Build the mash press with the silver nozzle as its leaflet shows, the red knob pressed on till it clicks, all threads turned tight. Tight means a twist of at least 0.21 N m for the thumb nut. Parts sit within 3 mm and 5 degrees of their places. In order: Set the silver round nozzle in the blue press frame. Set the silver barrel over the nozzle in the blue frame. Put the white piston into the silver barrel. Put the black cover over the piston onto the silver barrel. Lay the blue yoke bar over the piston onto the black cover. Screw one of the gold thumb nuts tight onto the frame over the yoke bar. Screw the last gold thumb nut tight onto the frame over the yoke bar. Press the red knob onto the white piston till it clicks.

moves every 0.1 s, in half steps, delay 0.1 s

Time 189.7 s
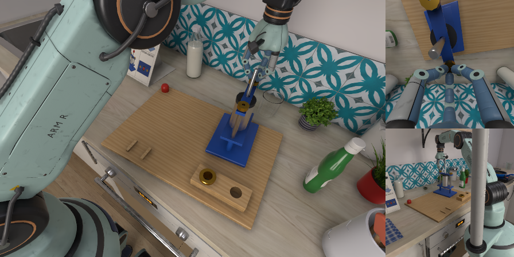C550 R548582370500600500445500584007t500488647i510506647m490506647e480521317

R500500500500390500500
R500500500498390500500
R500500500498390500500
R500502500500390500500
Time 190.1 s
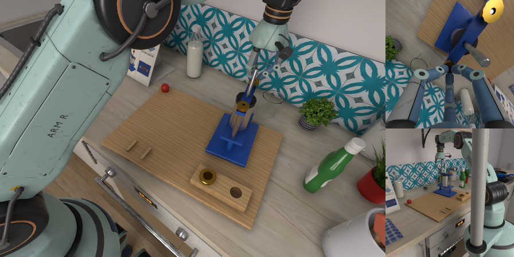C550 R548582370500600500403500526007t500488647i510506647m490506647e480521318

R500502500500394500500
R500508498500422500500
R500518500
R500516500500524500500
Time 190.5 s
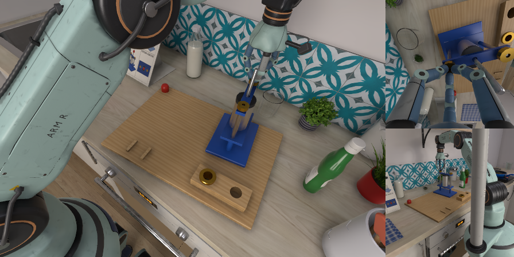C550 R548583370500600500407500463007t500488647i510506647m490506647e480521317

R500514500500572500500
R500514500500598500500
R500514500500604502500t500500499
R502514500500606502500
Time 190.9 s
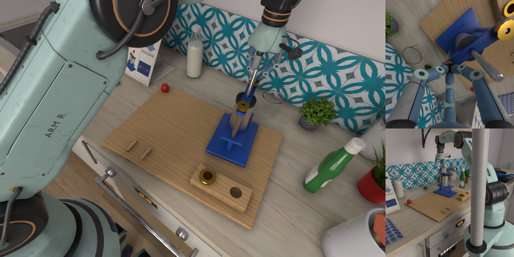C550 R548583370501600500401501514007t500488647i510506647m490505647e479520317

R502514500500606502500m500501500
R502514500500606500500
R502512502500608500500t500500501
R502512502500606500500
